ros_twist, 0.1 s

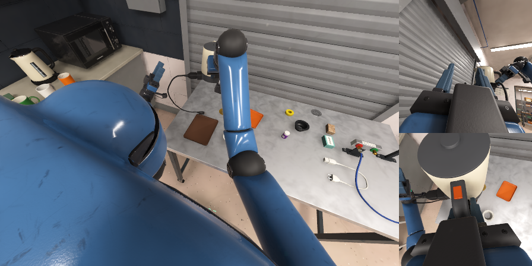R 523 366 1271, 44 48 -76, 72 -69 -2, 24. L 452 661 1216, 56 -28 78, -55 -83 9, 52. Base. Head 43 54. Camera 81 49 1609, 43 40 -81, 68 -73 0

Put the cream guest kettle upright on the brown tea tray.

right_twist: {linear: {x: 0.000, y: 0.000, z: 0.000}, angular: {x: 0.00, y: 0.00, z: 0.00}}
right_gripper: {position: 0.000}
left_twist: {linear: {x: 0.000, y: 0.000, z: 0.000}, angular: {x: 0.00, y: 0.00, z: 0.00}}
left_gripper: {position: 0.052}
cmd_vel: {linear: {x: -0.067, y: -0.085}, angular: {z: 0.19}}
head: {pan: 0.00, tilt: 0.00}
